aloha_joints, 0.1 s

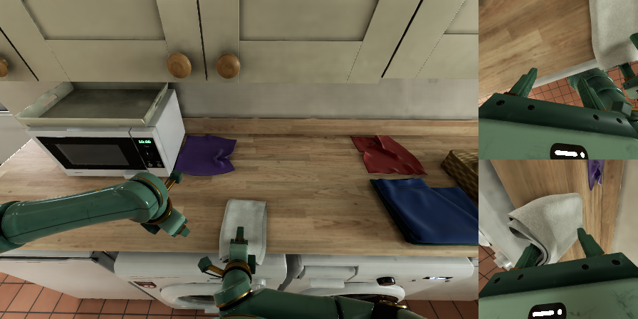R joints 18 11 -82 95 -4 -101 30, 344 -2 963, 80 -5 -59, 59 -3 81, 72. L joints 51 48 -78 126 78 -106 74, 356 181 1069, 24 0 -97, -56 -82 -14, 80. Torso joints 544. Base. Head 0 46. Camera 99 0 1583, 70 0 -72, 0 -100 0
[0.893, 0.833, -1.353, 2.200, 1.364, -1.842, 1.288, 0.72, 0.317, 0.190, -1.434, 1.662, -0.071, -1.764, 0.525, 0.65, 0.544, 0.000, 0.000, 0.000, 0.001, 0.799]

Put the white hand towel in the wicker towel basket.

[0.893, 0.833, -1.353, 2.200, 1.364, -1.842, 1.288, 0.72, 0.309, 0.190, -1.438, 1.663, -0.078, -1.767, 0.529, 0.68, 0.544, 0.000, 0.000, 0.000, 0.001, 0.800]
